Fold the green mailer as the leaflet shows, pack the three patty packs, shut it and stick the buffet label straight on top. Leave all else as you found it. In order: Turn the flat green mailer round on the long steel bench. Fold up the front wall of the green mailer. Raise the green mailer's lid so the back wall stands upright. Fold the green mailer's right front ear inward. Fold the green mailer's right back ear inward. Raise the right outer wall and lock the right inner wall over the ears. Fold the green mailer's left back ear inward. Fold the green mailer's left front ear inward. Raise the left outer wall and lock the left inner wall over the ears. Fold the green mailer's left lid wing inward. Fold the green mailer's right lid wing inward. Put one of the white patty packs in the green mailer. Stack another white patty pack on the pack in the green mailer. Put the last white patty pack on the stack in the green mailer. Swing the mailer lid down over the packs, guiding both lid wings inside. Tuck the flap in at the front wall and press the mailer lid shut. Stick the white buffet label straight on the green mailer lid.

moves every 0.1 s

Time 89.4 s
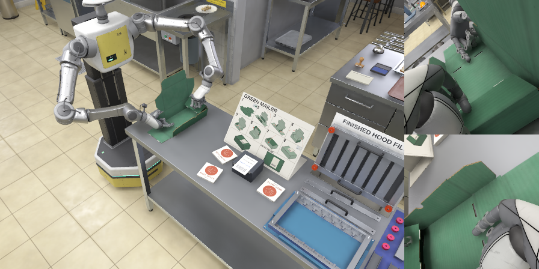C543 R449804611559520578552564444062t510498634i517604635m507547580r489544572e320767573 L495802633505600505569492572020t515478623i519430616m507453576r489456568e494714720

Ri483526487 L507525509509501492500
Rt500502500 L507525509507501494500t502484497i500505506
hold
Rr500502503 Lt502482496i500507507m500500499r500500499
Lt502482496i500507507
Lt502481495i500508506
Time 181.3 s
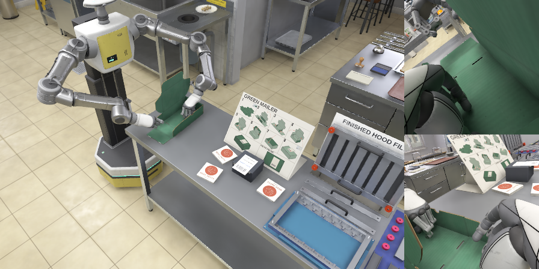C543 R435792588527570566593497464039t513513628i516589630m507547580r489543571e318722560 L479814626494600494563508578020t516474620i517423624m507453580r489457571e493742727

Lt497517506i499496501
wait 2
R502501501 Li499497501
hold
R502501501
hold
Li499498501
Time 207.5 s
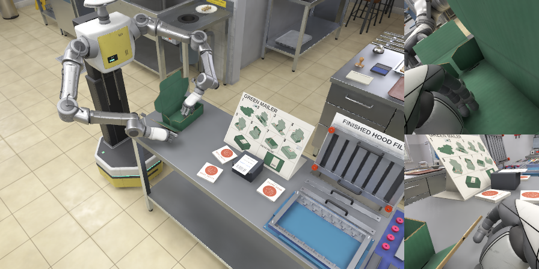C543 R458808576542572555588483455029t515519622i516582623m507547580r489543571e328755567 L479810627492600504567503574040t514477635i525422635m506421635r489421631e493738723

L500513501500500499500
L500517502t500502500i500498500m500499500r500499500
L500518502t499503500i500497500m500497500r500498500
Lt499504500m500497501
Li500499500m500496501
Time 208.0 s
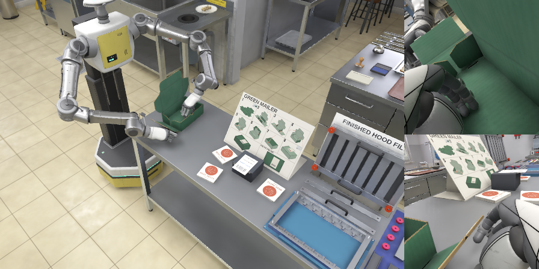C543 R457808576543572555587483455029t515519622i516582623m507547580r489543571e329755567 L479811627494600505567501574041t514478633i525419635m506421634r489419631e493738722

Lt499504501m500496502r500499500
Lt499504501m500495502
Lm500495502
R501501501501500500500 Lt499505501m500494503
R502505506505499498500
R503509510509498495500e509496499 Lt499506502m500493504
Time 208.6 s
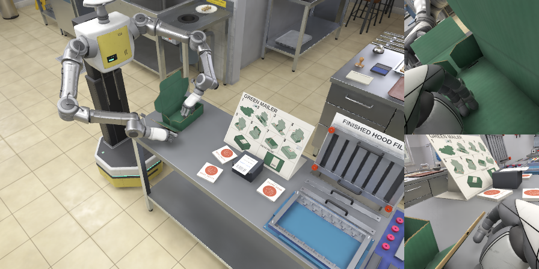C543 R457809578543568559588483455029t515519622i516582623m507547580r489543571e329754567 L479811627494600505567501575042t514478633i525419635m507421634r489418631e493738722

R506507513508501495500e505506503
R509501516504504496500e496527511 Lt499506502m500492504
R508493517500507496500e485557527 Lt499507502m500491504
R505486512498511494500
R503483506496513491500 Lm500490503
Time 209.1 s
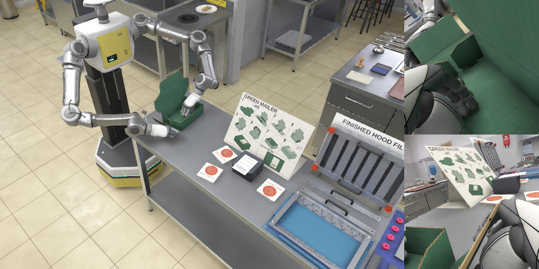C543 R461806585556562555580477445029t515519622i516582623m507547580r489543571e326773576 L479811627494600504566501575041t514477634i525419635m507421635r489418631e493738722

R503483506494512489500 Lt499508501m500489503
R504485508492510487500 Lt498509501
R504486510490508486500 Lm499488503
R504488511489506487500 Lt498510501
R504490512487504488500 Lm499487504
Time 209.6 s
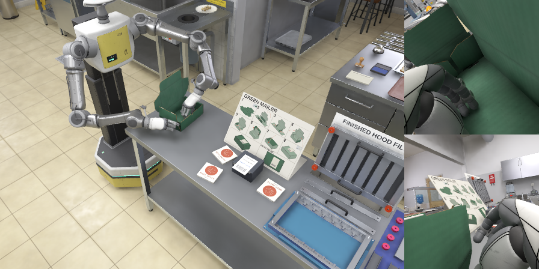C543 R463799588575555537565451441030t514519622i516582623m507547580r489543571e324797599 L479811627494600505567501575042t514478634i525419635m506420635r489418631e493738722

R504492513486502489500t500501500 Lt498511501
R504493513486501491500
R504496509491500494500 Lm500487504
R503499503496500497500
Lt498511500
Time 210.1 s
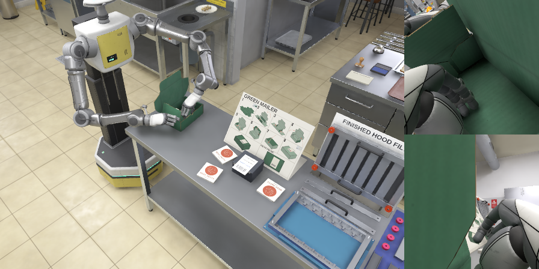C543 R464796592581552527558435450030t515519622i516582623m507547580r489543571e325804609 L479811627493600504567501575042t514478634i525419635m506420635r489418631e493738722

Lt498512500m500486503
R501501501500499500500
R502499503495495500500 Lt498512501
R503498505489489500500
R504498506487486501500 Lm501485504
